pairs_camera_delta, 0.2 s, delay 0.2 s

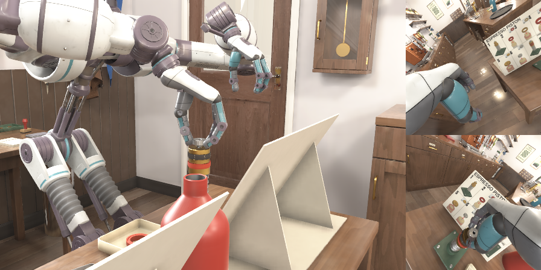R -8 7 920, -1 98 20, 98 5 -18, 24, tips 23 35 153, 34 79 155, 8 80 155. L 143 -158 1295, -1 98 20, -83 -12 54, 60, tips 21 -18 154, 30 -98 155, 6 -98 154. Base. Camera 408, 1 -98 -20

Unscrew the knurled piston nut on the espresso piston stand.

R: position x=-1 y=+0 z=+0 rotation rx=+0.0 ry=+5.4 rz=+1.1 grip=+9 thumb thumb_x=-1 thumb_y=-5 thumb_z=-1 index index_x=+0 index_y=+7 index_z=-1 middle middle_x=+0 middle_y=+6 middle_z=-1 | L: position x=+0 y=+0 z=+0 thumb thumb_x=+0 thumb_y=+0 thumb_z=+0 index index_x=+0 index_y=+0 index_z=+0 middle middle_x=+0 middle_y=+0 middle_z=+1 | base forward=+0 left=+0 turn_left=+0.0
